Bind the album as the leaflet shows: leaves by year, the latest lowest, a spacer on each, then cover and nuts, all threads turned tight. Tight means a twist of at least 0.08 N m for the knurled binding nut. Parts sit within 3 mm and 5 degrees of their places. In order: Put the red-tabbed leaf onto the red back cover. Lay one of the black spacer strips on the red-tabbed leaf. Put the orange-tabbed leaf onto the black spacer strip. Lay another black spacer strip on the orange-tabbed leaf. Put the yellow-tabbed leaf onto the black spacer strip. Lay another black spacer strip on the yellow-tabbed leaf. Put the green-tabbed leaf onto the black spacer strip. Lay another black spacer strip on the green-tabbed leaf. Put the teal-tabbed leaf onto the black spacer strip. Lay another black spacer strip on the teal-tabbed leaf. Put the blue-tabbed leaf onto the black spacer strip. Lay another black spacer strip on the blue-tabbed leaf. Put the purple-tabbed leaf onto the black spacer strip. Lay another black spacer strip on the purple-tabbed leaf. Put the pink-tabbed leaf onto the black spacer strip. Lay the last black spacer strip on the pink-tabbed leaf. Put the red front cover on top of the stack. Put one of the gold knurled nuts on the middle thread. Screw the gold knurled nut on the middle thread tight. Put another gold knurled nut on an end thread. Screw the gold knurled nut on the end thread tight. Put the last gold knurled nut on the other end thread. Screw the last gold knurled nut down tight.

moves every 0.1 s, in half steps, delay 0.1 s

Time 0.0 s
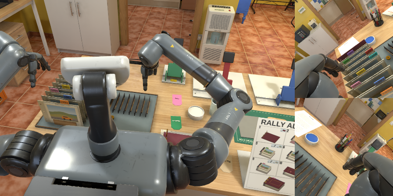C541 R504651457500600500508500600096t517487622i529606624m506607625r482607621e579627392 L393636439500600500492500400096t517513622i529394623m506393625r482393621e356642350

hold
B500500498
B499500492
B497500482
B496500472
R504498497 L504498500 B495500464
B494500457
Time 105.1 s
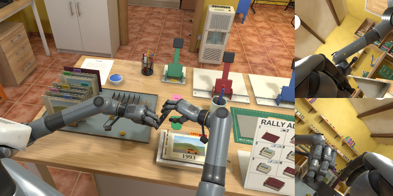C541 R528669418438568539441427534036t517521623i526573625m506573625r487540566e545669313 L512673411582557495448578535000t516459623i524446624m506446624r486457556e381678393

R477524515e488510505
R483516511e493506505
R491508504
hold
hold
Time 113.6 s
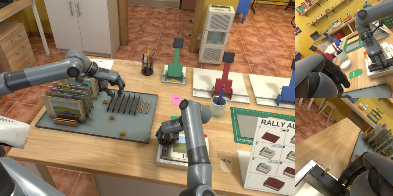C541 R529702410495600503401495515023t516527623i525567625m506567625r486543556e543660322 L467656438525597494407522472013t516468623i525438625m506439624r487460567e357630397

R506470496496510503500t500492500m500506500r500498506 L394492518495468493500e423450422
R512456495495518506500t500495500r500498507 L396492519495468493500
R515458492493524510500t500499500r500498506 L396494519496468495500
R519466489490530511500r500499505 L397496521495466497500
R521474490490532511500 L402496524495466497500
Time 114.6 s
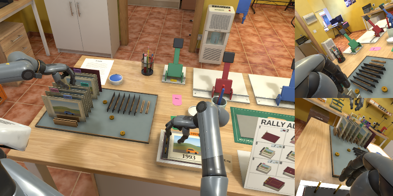C541 R537689405478597494421485559036t516521623i526573625m506574625r487540566e550660312 L415654450530595506444522420013t516468623i525438625m506439624r487460567e334602359

R521492490490532511500 L462512534495468513500
R521492490490532511500e514500464 L475514536495468518500
R521492490489534512500e515498463 L487518538494468520500
R520494488489534512500 L493520539497468519500
R520494488492532512500 L496526538497470519500
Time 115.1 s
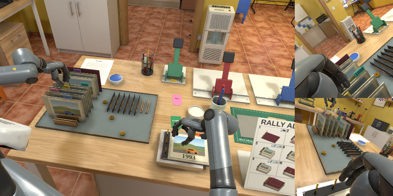C541 R542686403466594494444485582036t516521623i526573625m506574625r487540567e553660303 L407658460514599508468512406013t516468623i525438625m506439624r487460567e335603362

R520494488492532512500 L497532537496472516500
R519496489489532512500 L500532527498480513500
R519496489489532512500 L502528514500490509500
R520496488490532511500 L502516505500496504500
R521496486490532511500
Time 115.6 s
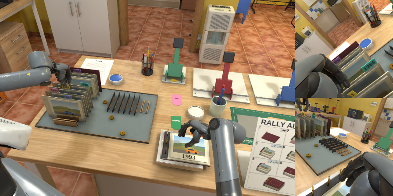C541 R547685400454589498474488596036t516521623i526573625m506574625r487540567e556661294 L405666467501600506485507401013t516468623i525438625m506439624r487460567e336619375

R519496485490534511500
R520498488490534511500
R519498489490532511500
R517498489490530511500
R514498489491524509500
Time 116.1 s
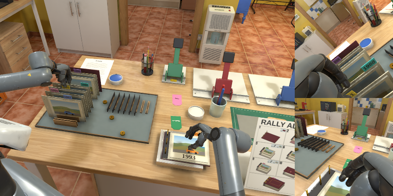C541 R552684397446584506505497600036t516521623i526573625m506574625r487540567e558660284 L405666467501600507485507401013t516468623i525438625m506439624r487460567e336620376

R510500494495516506500
R504500497
R501500498500502500500
hold
hold
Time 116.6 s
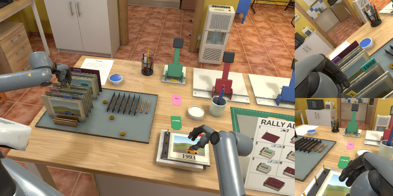C541 R553683396444582509515500599036t516521623i526573625m506574625r487540567e558659280 L405666467501600507485507401013t516468623i525438625m506439624r487460567e336620376

L500512500
L499526502
L498540504
L498548504500498500500
L499544502
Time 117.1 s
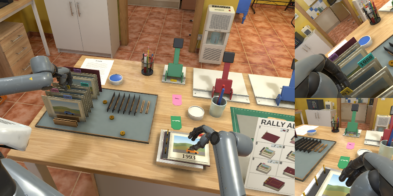C541 R553683396444582509515500599036t516521623i526573625m506574625r487540567e558659280 L405673468501600506486507401013t516468623i525438625m506439624r487460567e336622377

L499530502
L500514500
hold
hold
L500502500t500499500i500503500m500502500
